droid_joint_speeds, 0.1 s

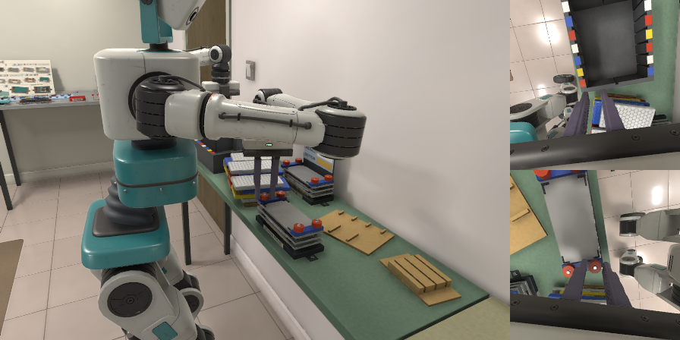R joints 85 29 -90 124 -94 90 -163, 321 -73 88, -1 1 -100, -98 21 1, 30. L joints 88 85 -73 134 100 -101 -33, 300 335 177, 0 0 -100, 99 12 0, 23. Torso joints 347. Base. Camera 2 -863 500, 32 87 -37, 94 -33 2

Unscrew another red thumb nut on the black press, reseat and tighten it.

[0.00, 0.00, 0.00, 0.00, 0.01, 0.00, -0.15, 0.85, 0.00, 0.00, 0.00, 0.00, 0.00, 0.00, 0.00, 0.82, 0.000, 0.000, 0.000, 0.00]
